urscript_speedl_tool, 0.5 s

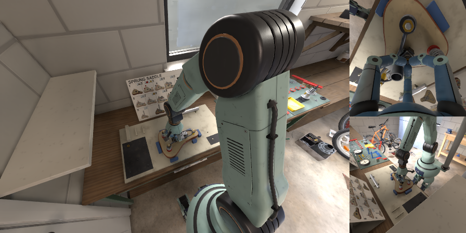R -2 614 349, 0 100 0, -56 0 83, 8, tips 0 -12 133, 10 6 133, -10 6 133. Base. Head -22 51. Camera 709, 0 77 63, 100 0 0

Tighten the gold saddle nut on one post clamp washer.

speedl(in_tool([0.000, 0.000, 0.000, 0.00, 0.00, -0.46]), a=5)
rq_move(237)
set_thumb([0.000, -0.010, 0.004])
set_index([0.013, 0.007, 0.006])
set_middle([-0.014, 0.009, 0.008])
set_base([0.000, 0.000, 0.000])
set_head([0.00, 0.00])
